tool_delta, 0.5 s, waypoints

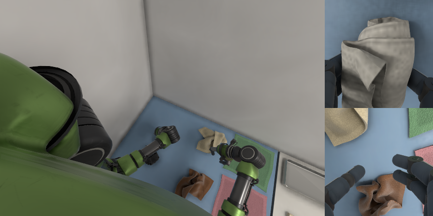R 308 819 162, 0 100 1, 78 0 -63, 36, tips 0 -27 145, 12 26 147, -12 26 147. L -8 939 299, 0 100 0, -78 0 62, 22, tips 0 19 145, 12 -19 147, -12 -20 147. Base. Head 29 60. Camera 1757, 0 86 50, 100 0 0

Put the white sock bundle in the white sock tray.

R500500500500500500499t500500500i500500500m500500500 L501503500500500500498t500499500i500502499m500502500 B500500500
